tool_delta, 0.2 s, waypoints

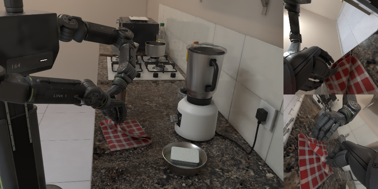R -71 481 855, 30 95 3, 45 -17 88, 0, tips 12 34 105, 18 44 106, 4 40 105, -11 38 102, -23 40 91. L -111 492 933, 14 85 -50, 84 17 51, 18, tips 13 -24 104, 18 -55 105, 4 -55 105, -10 -55 102, -24 -57 92. Camera 569, 2 40 92, 100 -5 0

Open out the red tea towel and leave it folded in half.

R500500500500500500501t505537478i498477488m501490494r500500500l500501500 L500500500500500500501t500501500i500500500m500500500r500500500l500500500
